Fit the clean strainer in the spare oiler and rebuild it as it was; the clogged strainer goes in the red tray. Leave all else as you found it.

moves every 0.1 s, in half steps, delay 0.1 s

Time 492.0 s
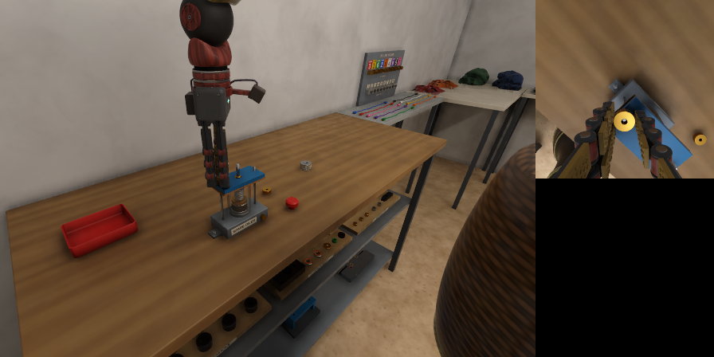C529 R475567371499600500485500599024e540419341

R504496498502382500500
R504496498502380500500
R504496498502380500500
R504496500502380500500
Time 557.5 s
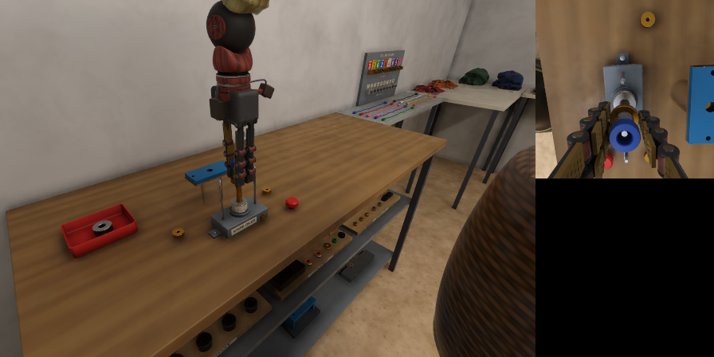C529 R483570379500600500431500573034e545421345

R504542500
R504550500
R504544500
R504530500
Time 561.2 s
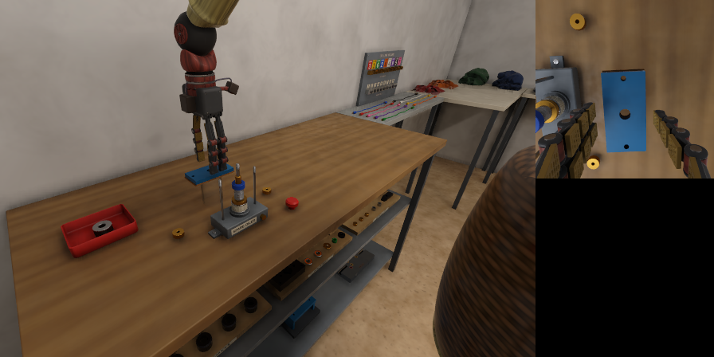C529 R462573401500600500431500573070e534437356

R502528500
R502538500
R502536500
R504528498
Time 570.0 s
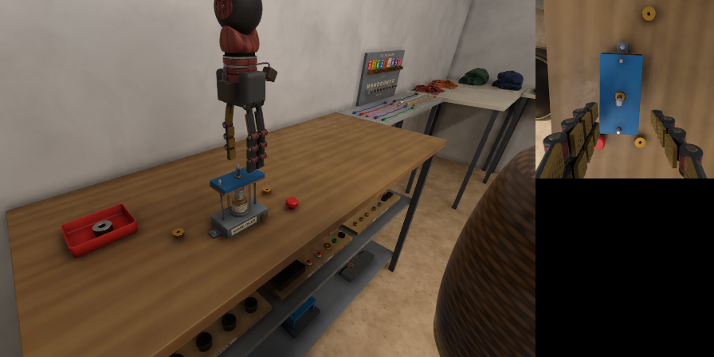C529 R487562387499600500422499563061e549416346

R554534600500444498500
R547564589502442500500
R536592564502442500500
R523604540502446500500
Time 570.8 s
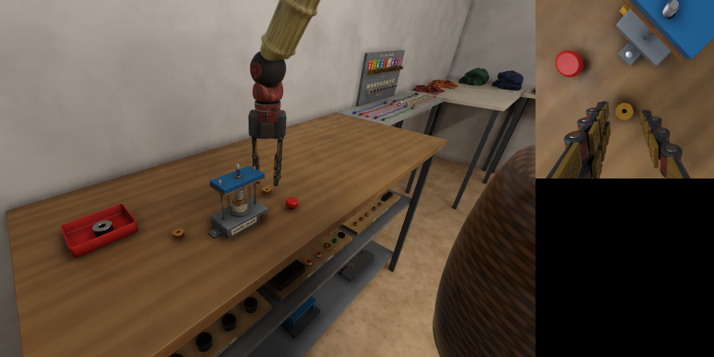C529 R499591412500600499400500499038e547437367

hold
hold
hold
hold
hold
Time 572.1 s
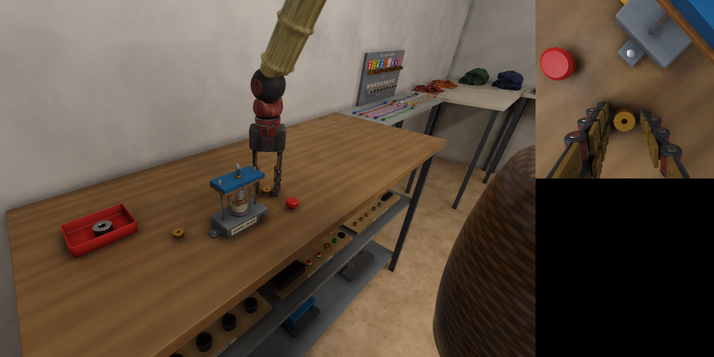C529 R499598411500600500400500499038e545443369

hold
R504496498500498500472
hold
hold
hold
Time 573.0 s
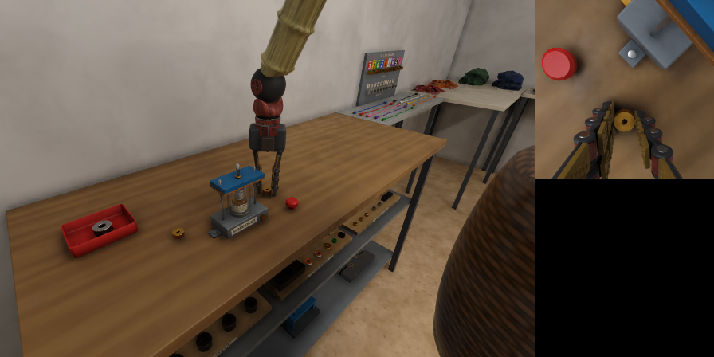C529 R499598411500600500400500498025e545443369

hold
hold
R502494500
R502472500500498500500
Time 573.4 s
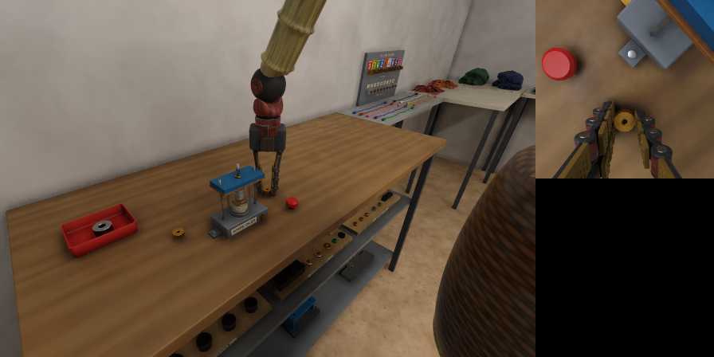C529 R499598411500600500400500499024e545443369

R502444496500490500500
R501412490500472500500
R500390480500454500500
R492382467500444500500
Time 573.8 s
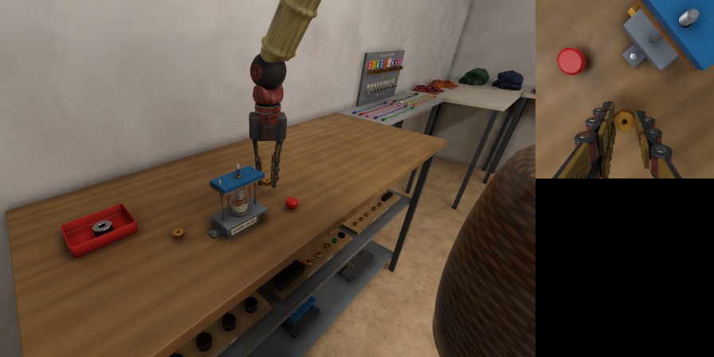C529 R499588410500600500401500489024e548435366

R488390451500442498500
R480410430500442498500
R476434418498446498500
R479468424498460498500
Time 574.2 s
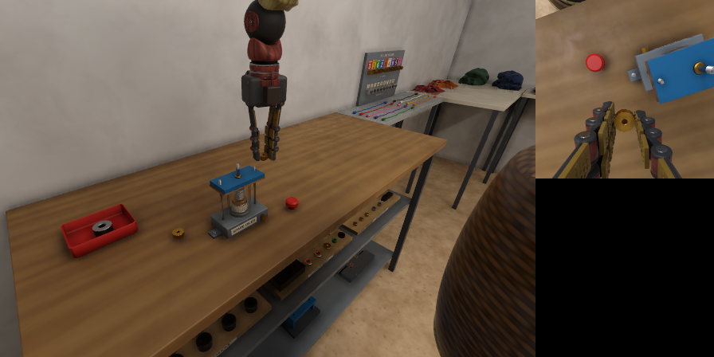C529 R496565400500600501414500449024e553418354

R485496441498476500500
R494510468498488500500
R499510490
hold
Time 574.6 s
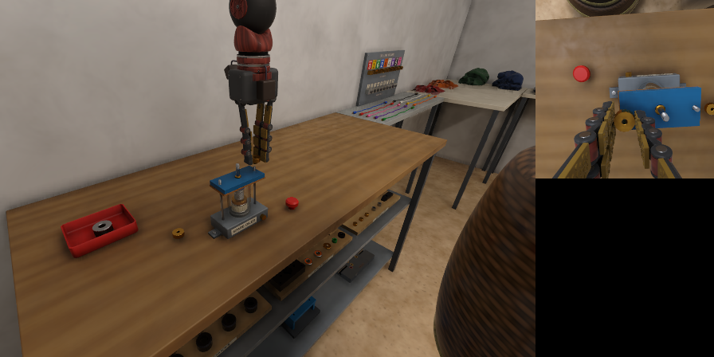C529 R492563388500600501427501432024e552415348

R504498500
hold
hold
hold
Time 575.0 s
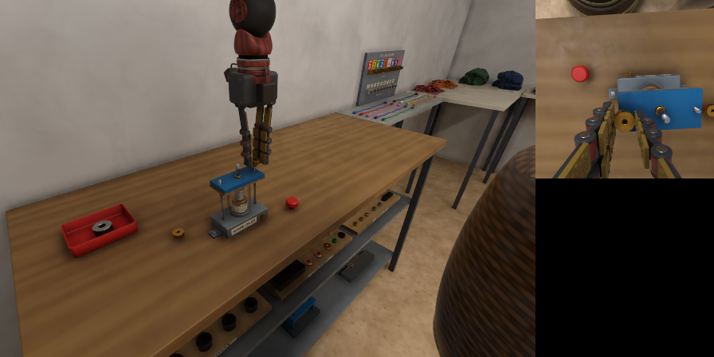C529 R492564388500600500427500432024e551416348

hold
R502498500
hold
R504502500
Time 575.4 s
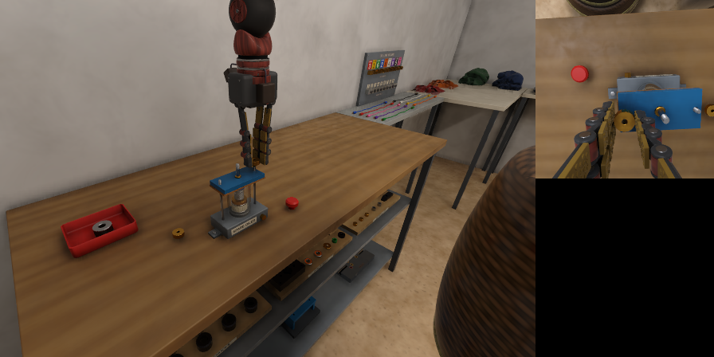C529 R492564388500600500427500432024e551416348

R504508498
R504510498
R502508500
R502502500
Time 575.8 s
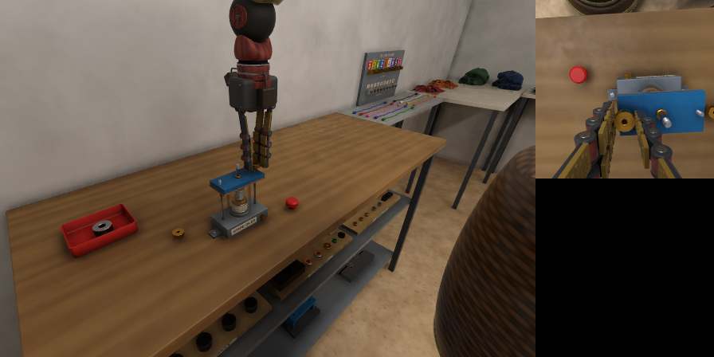C529 R492566387500600500427500432024e550417348

hold
hold
R502500500500550502500
R502500500500600502500
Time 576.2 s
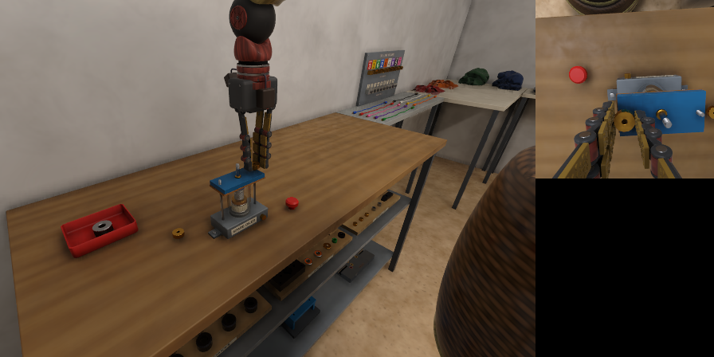C529 R492566387500600500424500435024e550417348

R504500500500618500500
R504500500500620500500
R504500500500620502500
R504500500500620502500
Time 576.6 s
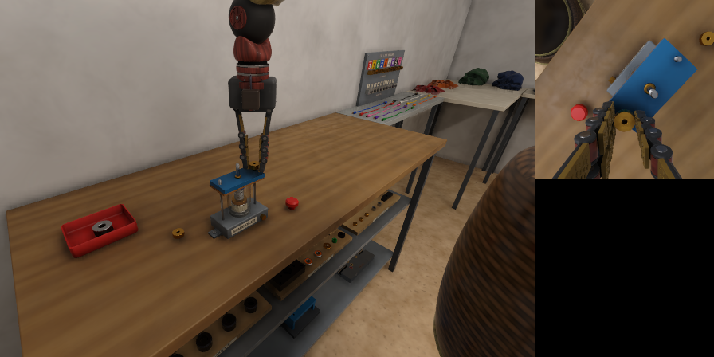C529 R492566387500600500401500517024e550417348

R504500500500622502500
R504500500500622502500
R506500499500620502500
R506500499500620502500
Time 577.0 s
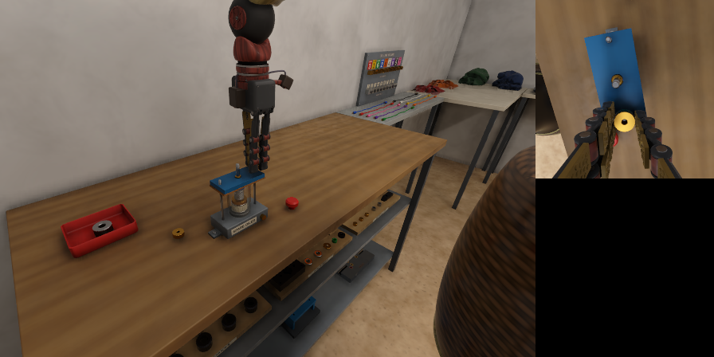C529 R492566388500600500452500588024e550417348

R506498499500622502500
R506498497500622500500
R506498497500620500500
R506498497500620502500
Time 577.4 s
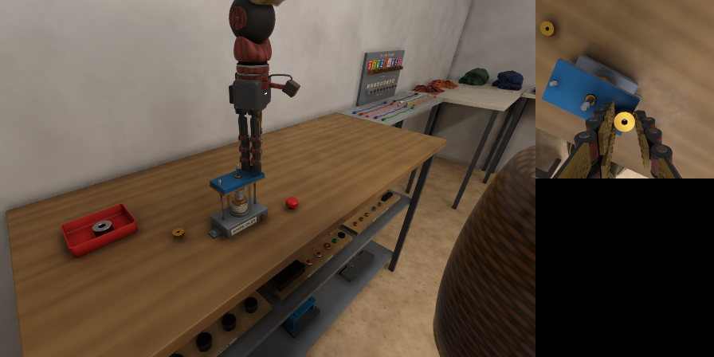C529 R492566388500600500539500592024e550417349

R504498498500620502500
R504498498500620500500
R504498498498620500500
R504498498498620502500
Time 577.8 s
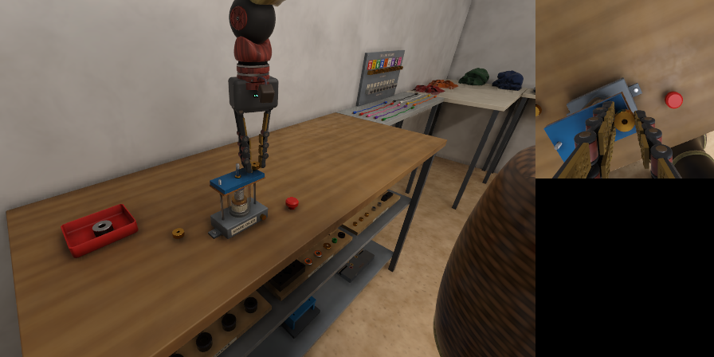C529 R492566388500600501596500527024e550417348

R504498498500620502500
R504498498500618502500
R502498498500618502500
R502498498500620502500
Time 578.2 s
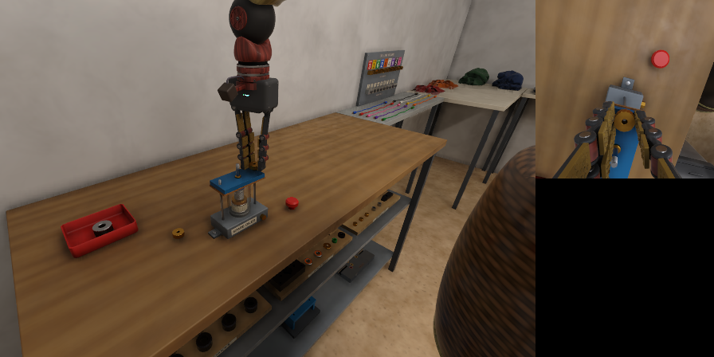C529 R492566388501600500581500442024e550417348

R502498498500620502500
R502498498500620502500
R502498498500620504500
R502498500500612502510
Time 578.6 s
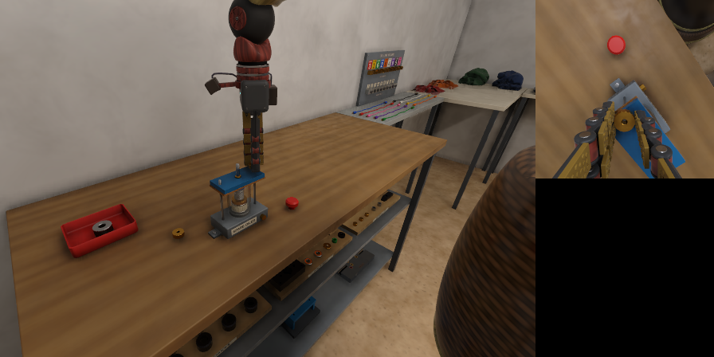C529 R492566388501600500505500400024e550417349

R502498500500570502500
hold
hold
R502498500500500500500
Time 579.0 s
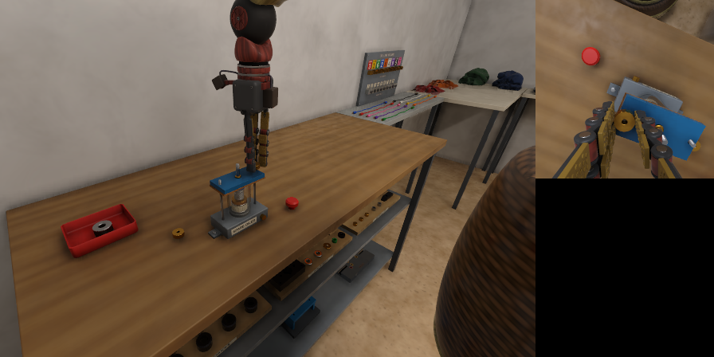C529 R492566388500600500463500407026e550417349

hold
R504496498500492500500
R504496498500450500500
R504496500502406500500
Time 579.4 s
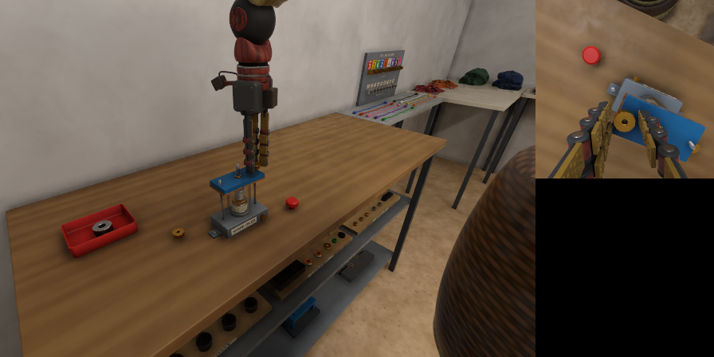C529 R492567387500600500478500402034e550417349

R502496500502384500500
R502496500500380500500
R502496500500380500500
R504496500500382500500
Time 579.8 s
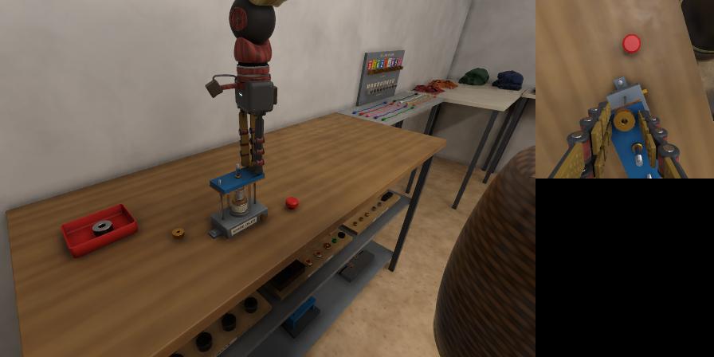C529 R492567388500600500552500415034e550417348

R504496498500382500500
R504496500500380500500
R502496500500380500500
R502496500500380498500
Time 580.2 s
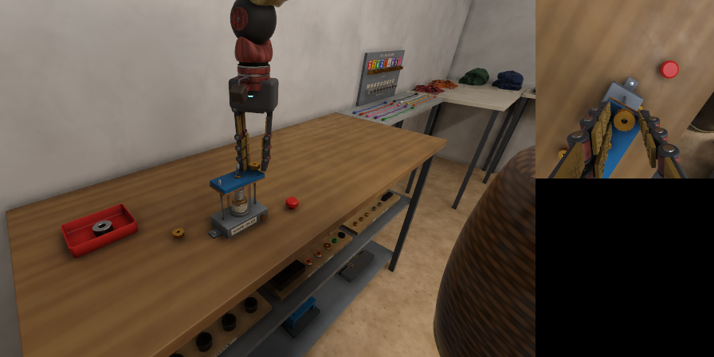C529 R492567388500600500599500488034e550417349

R504496500500382498500
R504496498500382500500
R504496498500380500500
R502496500500380500500
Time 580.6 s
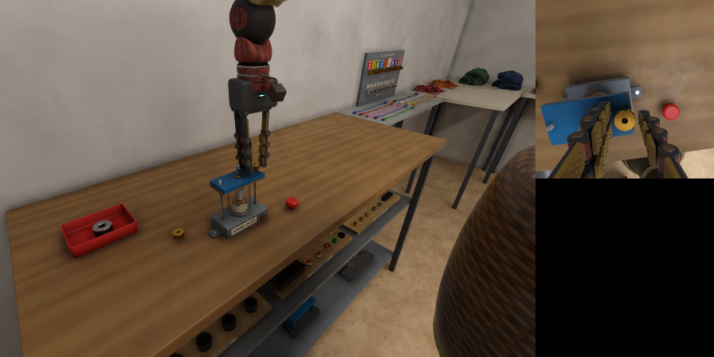C529 R492566387500600500572500570034e550417349

R502498500500382500500
R504498500500382500500
R504496500502380500500
R502496500502380500500
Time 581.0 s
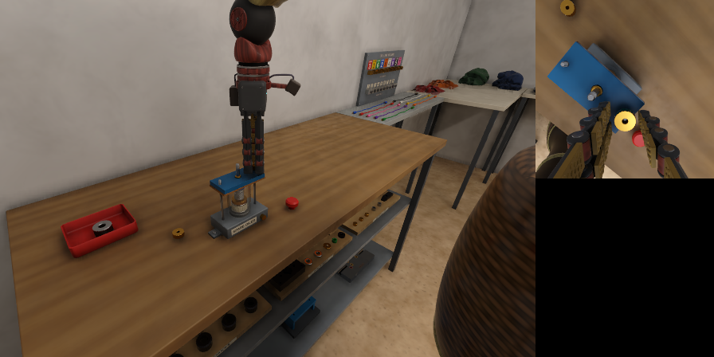C529 R492567388500600500490500600034e550417349

R502496498500380500500
R504496498500390500476
R504496500500432500500
R502496500500474500500
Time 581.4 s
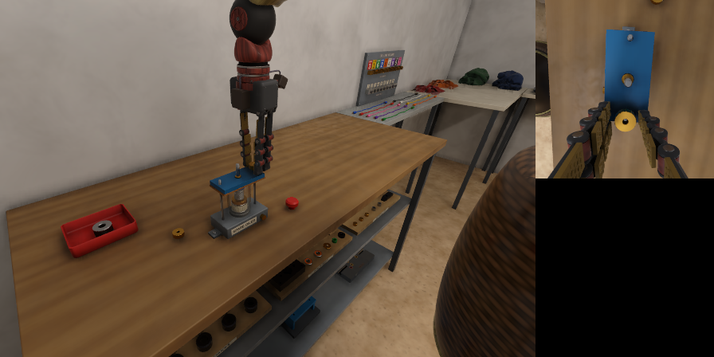C529 R492567387500600500420500560034e550417349

hold
hold
hold
hold
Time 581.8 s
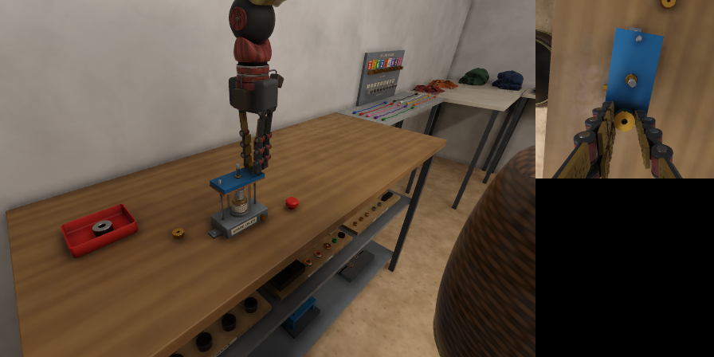C529 R492566388500600500417500556025e550417349

hold
hold
hold
hold
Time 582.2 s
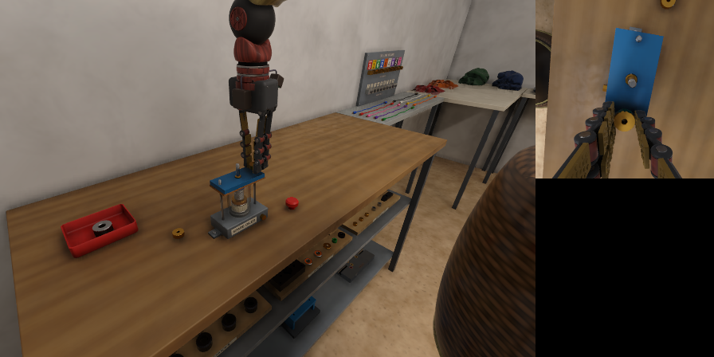C529 R492566388500600500417500556024e550417349

R504498498500550500500
R504498498500600502500
R504498498500618502500
R504498498500620502500
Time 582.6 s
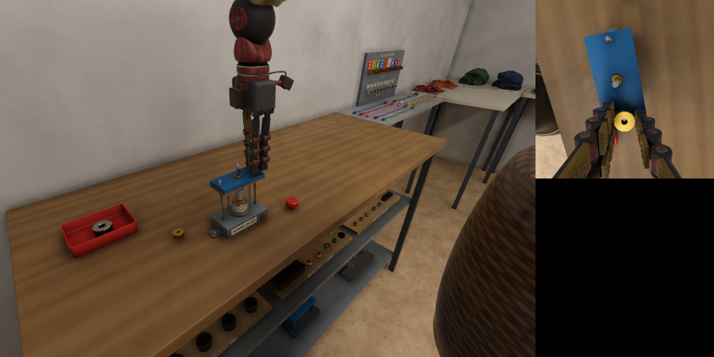C529 R492567388500600500462500592024e550417349

R504498498500620502500
R504498498500620502500
R504498498500620500500
R504498498498620500500
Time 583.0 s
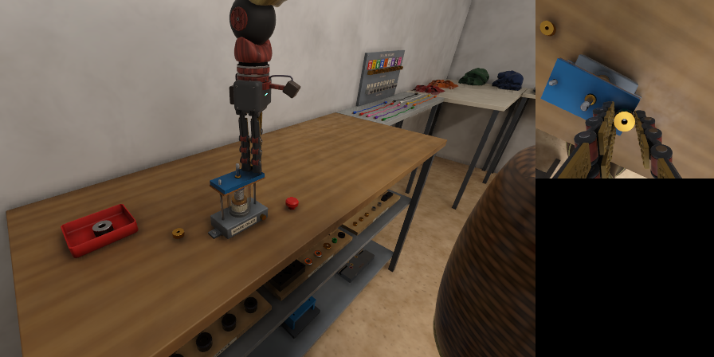C529 R492567388500600501538499592024e550417349

R504498498498620502500
R504498498500620502500
R504498498500620502500
R504498498498620502500
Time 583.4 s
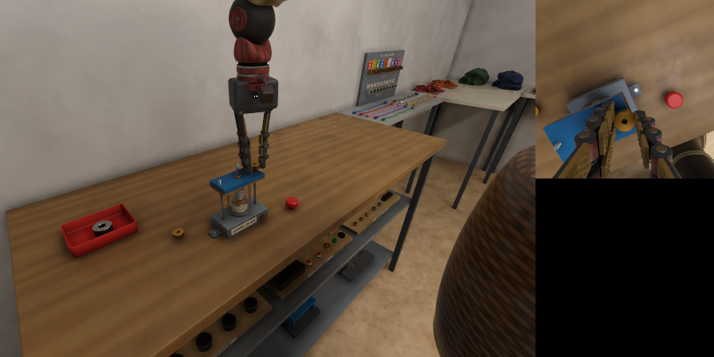C529 R492567388501600501596499527024e550417348

R504498498498620502500
R504498498500620502500
R502498498500620502500
R502498498500620502500
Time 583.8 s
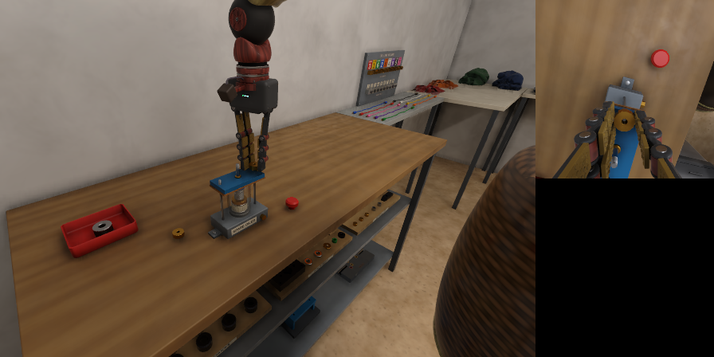C529 R492567388501600500581499441024e550417349

R502498498500620502500
R504498500500618502500
R504498500500618502500
R504496500502612502510
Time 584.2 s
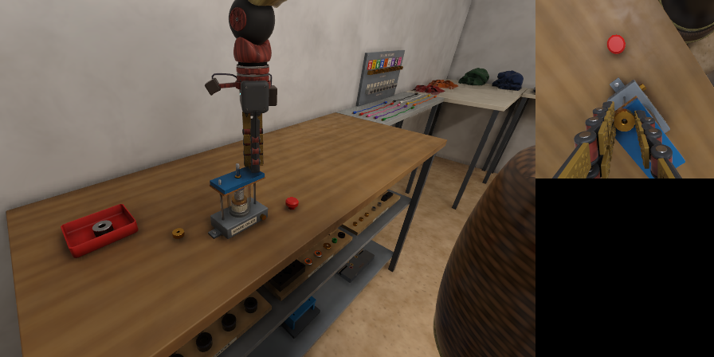C529 R492567388500600500505500400024e550417349

R504496500502570502500
R504496500500526500500
R504496500500504500500
hold
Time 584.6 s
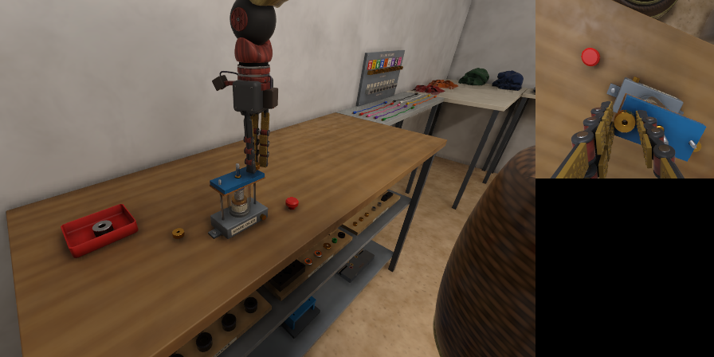C529 R492567388500600500463500407031e550417349

hold
R502496498500492500500
R502496498500450500500
R502496500500406500500
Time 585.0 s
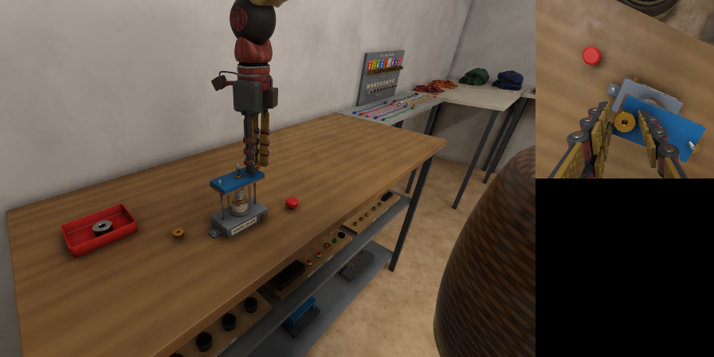C529 R492567387500600500470500405034e550417349

R502496500500384500500
R502496500500380500500
R504496500500380500500
R504496500500382500500
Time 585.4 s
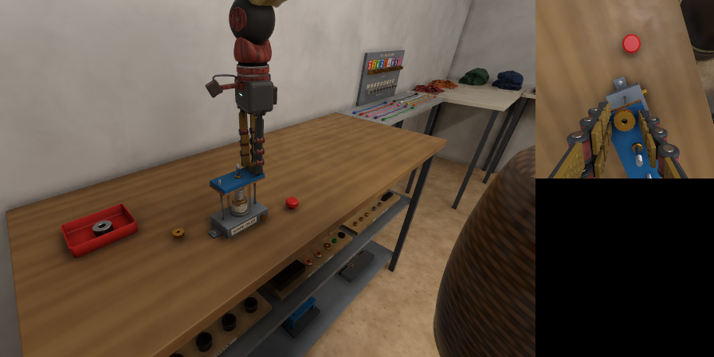C529 R492567388500600500552500415034e550417349

R504496500500382500500
R502498500500380500500
R502498498500380500500
R502496498500382500500
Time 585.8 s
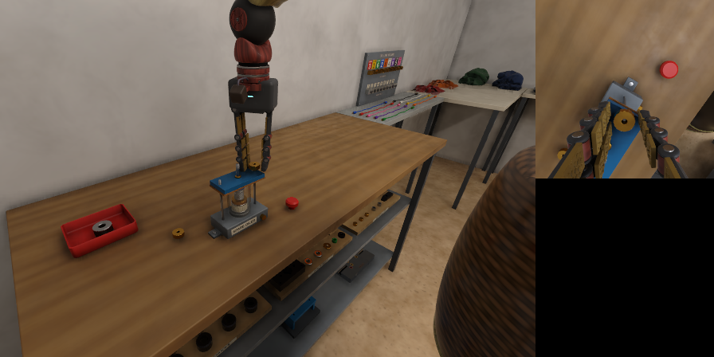C529 R492567388500600500599500488034e550417349

R504496500500382500500
R504496500500380500500
R504496500500380500500
R502496500500380500500
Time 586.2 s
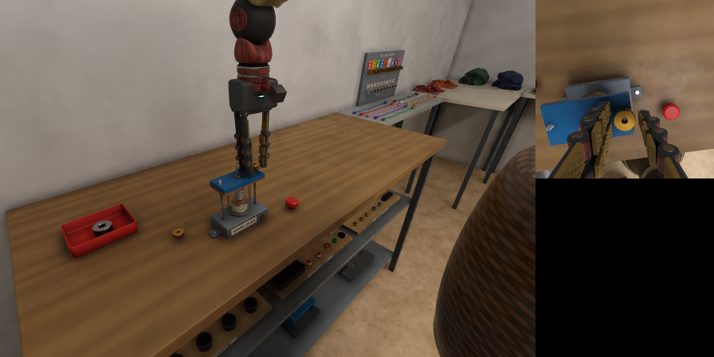C529 R492567387500600500571500570034e550417349

R502496500500382500500
R502496500500382500500
R502496500502380500500
R504496498502380500500
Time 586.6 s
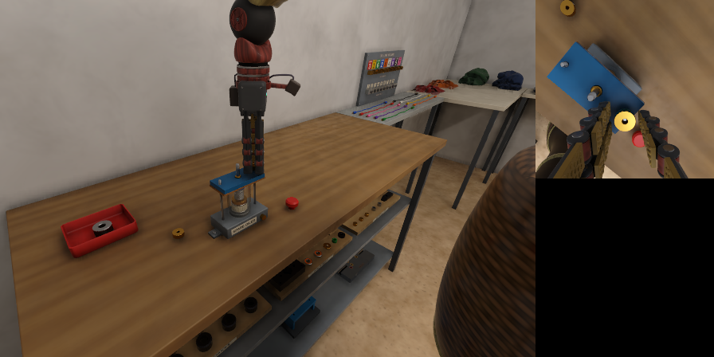C529 R492567388500600500490500600034e550417349

R504496498500380500500
R504496500500390500476
R502496500500432500500
R502496500500476500500
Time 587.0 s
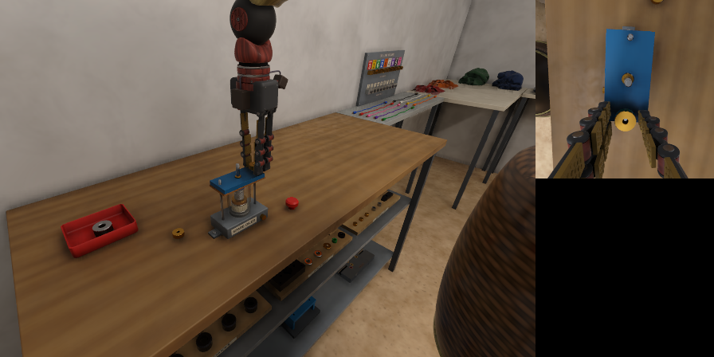C529 R492567388500600500420500560034e550417349

R502496500500496500500
hold
hold
R504496498
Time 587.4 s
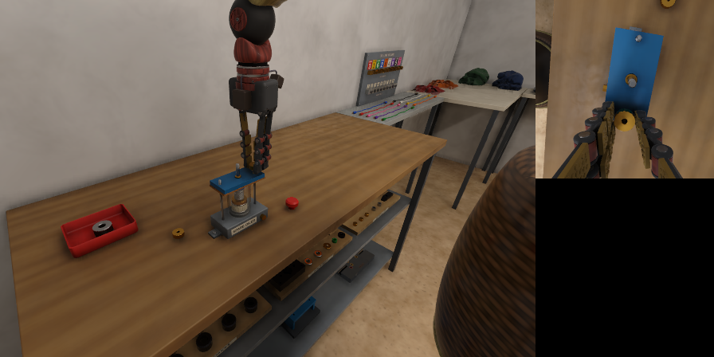C529 R492567388500600500417500556025e550417349

hold
hold
hold
R504496498500508500500
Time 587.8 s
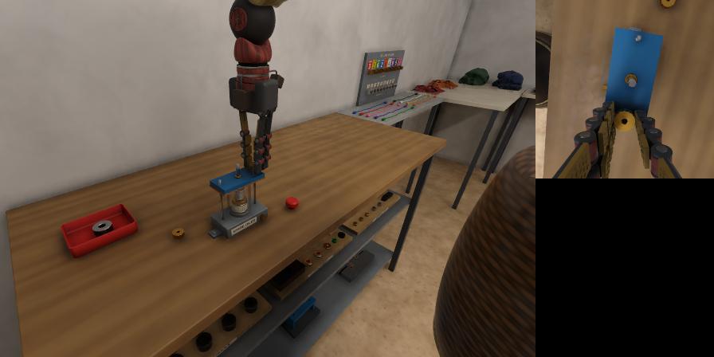C529 R492567388500600500417500556024e550417349

R504496498500550500500
R504496498500594502500
R504496498500616502500
R504496498500620502500
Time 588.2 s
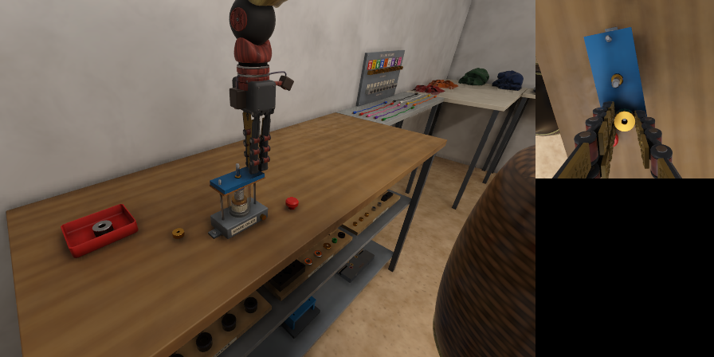C529 R492567388500600500462500592024e550417349

R504496498500620500500
R504496498500620502500
R504496498500622502500
R504496498500622502500
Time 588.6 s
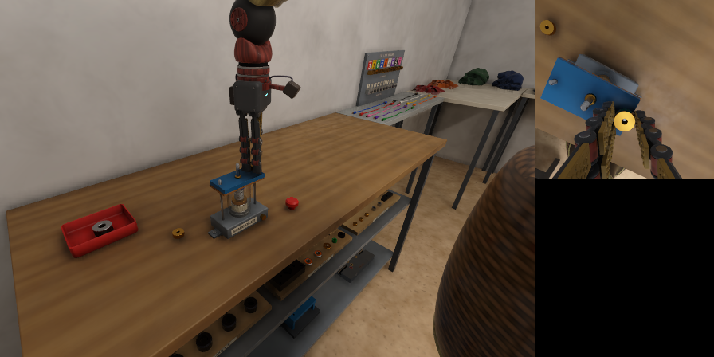C529 R492567388500600501538500592024e550417349

R504496498498620500500
R504496498498620502500
R504496498498620502500
R504496498498620502500
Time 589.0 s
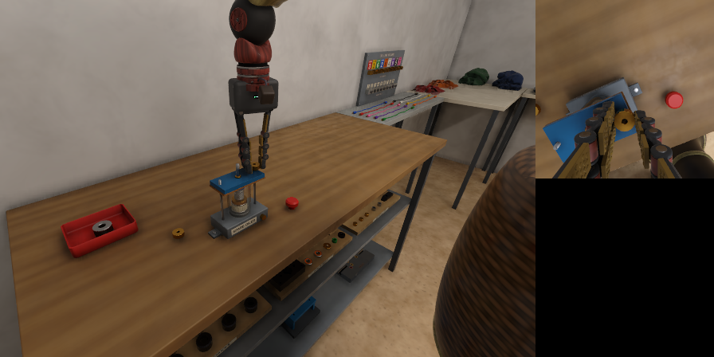C529 R492567388500600501596500528024e550417349

R504496498498622502500
R504496498500622502500
R504496498500620502500
R504496500500620502500
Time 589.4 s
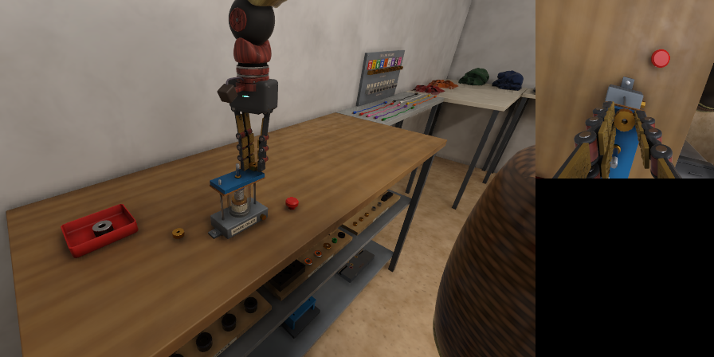C529 R492567388501600500581500442024e550417349

R504496500500620502500
R504496500500620502500
R504496500500620502500
R504496500500612502510
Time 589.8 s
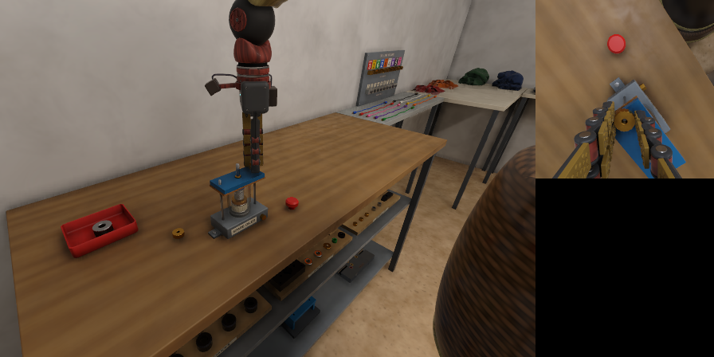C529 R492567388500600500505500400024e550417349

R504496500502572500500
hold
R504496498500504500500
hold
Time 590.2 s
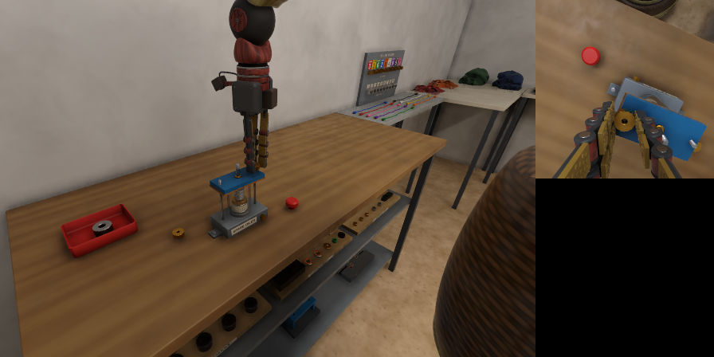C529 R492567388500600500463500407026e550417349

R502496500
hold
hold
hold
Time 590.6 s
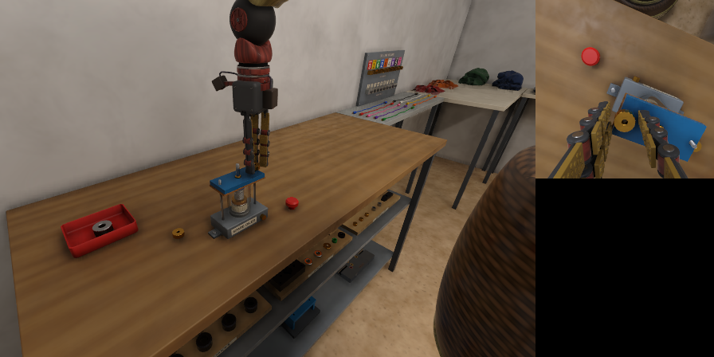C529 R492567388500600500463500407034e550417349

R504496500500450500500
R504496500500402500500
R504496500500386500500
R502496500500384500500
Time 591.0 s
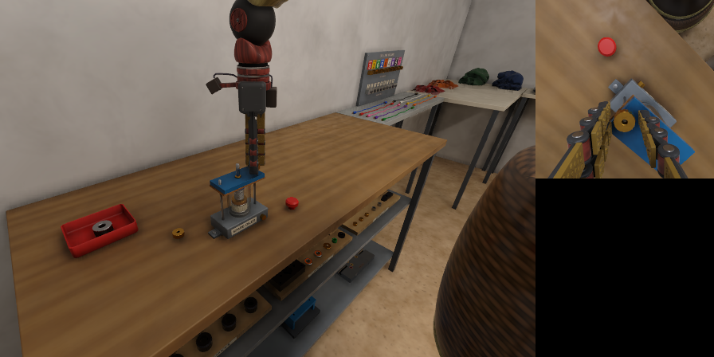C529 R492567388500600500509500400034e550417349

R502496498500384500500
R502496498500384500500
R504496500500384500500
R504496500500384500500
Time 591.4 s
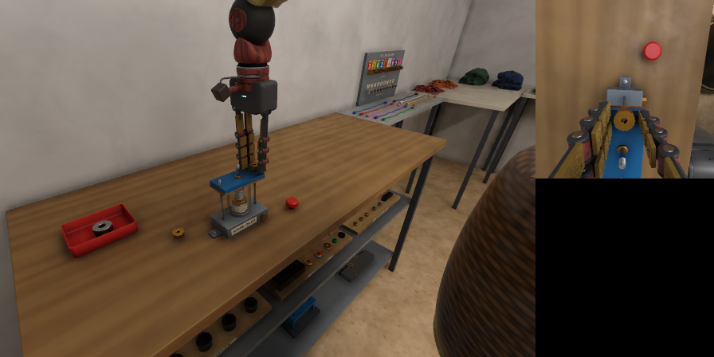C529 R492567387500600500582500443034e549417349

R504496500500384500500
R502496500500384500500
R502496500500384500500
R504498500500384500500
